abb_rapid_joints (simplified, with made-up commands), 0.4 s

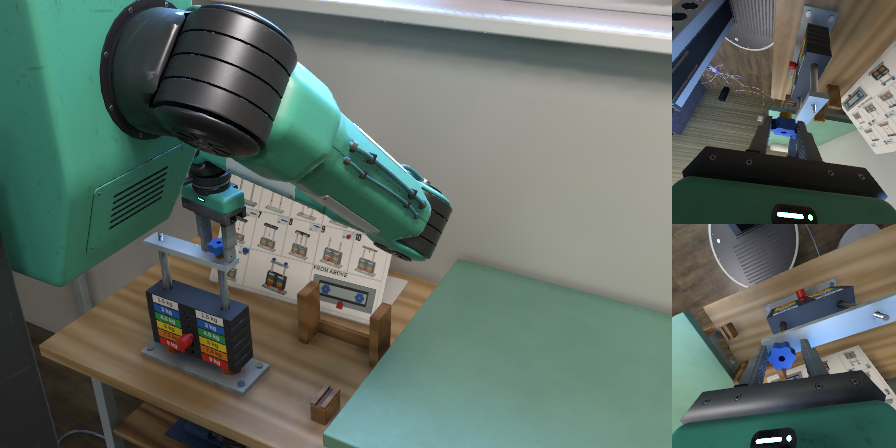R joints 47 12 -82 106 49 -99 98, 397 52 279, 0 0 -100, 19 98 0, 48. L joints -14 34 0 129 72 -92 118, 344 219 329, -2 -64 -77, 100 -2 -1, 35. Torso joints 914. Base. Camera -443 -647 920, 77 42 -48, 48 -88 -1
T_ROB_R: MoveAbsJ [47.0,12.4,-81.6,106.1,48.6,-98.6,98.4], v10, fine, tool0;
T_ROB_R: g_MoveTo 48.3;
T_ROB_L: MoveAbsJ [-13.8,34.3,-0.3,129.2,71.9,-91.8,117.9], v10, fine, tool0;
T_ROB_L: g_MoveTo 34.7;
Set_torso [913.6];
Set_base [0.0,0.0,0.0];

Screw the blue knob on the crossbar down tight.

T_ROB_R: MoveAbsJ [56.0,13.1,-90.8,106.3,55.5,-91.1,52.3], v100, fine, tool0;
T_ROB_L: g_MoveTo 0.3;
Set_base [0.0,-0.1,0.0];
